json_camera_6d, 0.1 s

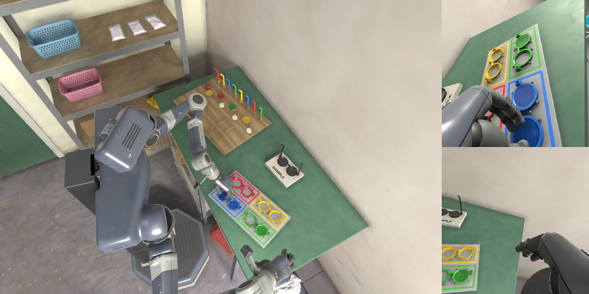R 161 372 913, -10 19 98, 95 -28 15, 96, tips 15 -12 123, 21 106 124, 4 106 125, -13 107 122, -28 104 102. L 12 225 1340, 0 55 83, -92 -33 22, 18, tips 15 -30 124, 24 -63 125, 6 -63 125, -10 -40 66, -22 -39 60. Base. Camera 1274, 0 -55 -83
{"right": {"position": [0.161, 0.372, 0.913], "rotation": [-0.304, -0.940, 0.157, 0.948, -0.282, 0.149], "gripper": 0.096, "thumb": [0.015, -0.012, 0.123], "index": [0.021, 0.106, 0.124], "middle": [0.004, 0.106, 0.125], "ring": [-0.013, 0.107, 0.122], "little": [-0.028, 0.104, 0.102]}, "left": {"position": [0.012, 0.225, 1.340], "rotation": [-0.392, 0.766, -0.510, -0.920, -0.326, 0.217], "gripper": 0.018, "thumb": [0.015, -0.030, 0.124], "index": [0.024, -0.063, 0.125], "middle": [0.006, -0.063, 0.125], "ring": [-0.010, -0.040, 0.066], "little": [-0.022, -0.039, 0.060]}, "base": [0.000, 0.000, 0.000]}

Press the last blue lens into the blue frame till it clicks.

{"right": {"position": [0.161, 0.372, 0.913], "rotation": [-0.304, -0.939, 0.158, 0.948, -0.282, 0.149], "gripper": 0.096, "thumb": [0.015, -0.012, 0.123], "index": [0.021, 0.106, 0.124], "middle": [0.004, 0.106, 0.125], "ring": [-0.013, 0.107, 0.122], "little": [-0.028, 0.104, 0.102]}, "left": {"position": [0.013, 0.228, 1.342], "rotation": [-0.392, 0.766, -0.510, -0.920, -0.326, 0.217], "gripper": 0.017, "thumb": [0.015, -0.030, 0.124], "index": [0.024, -0.063, 0.125], "middle": [0.006, -0.063, 0.125], "ring": [-0.010, -0.040, 0.067], "little": [-0.021, -0.039, 0.060]}, "base": [0.000, 0.000, 0.000]}
